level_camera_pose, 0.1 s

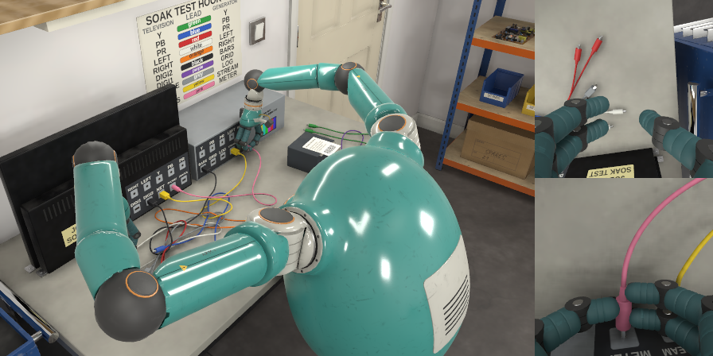R -56 903 1454, -10 99 -12, -57 -16 -80, 5, tips 0 -12 128, 12 9 130, -12 11 131. L -305 716 759, -7 99 10, -80 1 -59, 26, tips 0 22 146, 12 -21 147, -12 -21 147. Base. Camera 1785, 0 57 82, 100 -1 0
R486726613490599488443484420005t500500500i500500500m500500500 L424679440493599510420501441026t500500500i500500500m500500500 B500500500

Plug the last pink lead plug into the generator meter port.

R485726614490599488443484419000t500510494i500491495m500490494
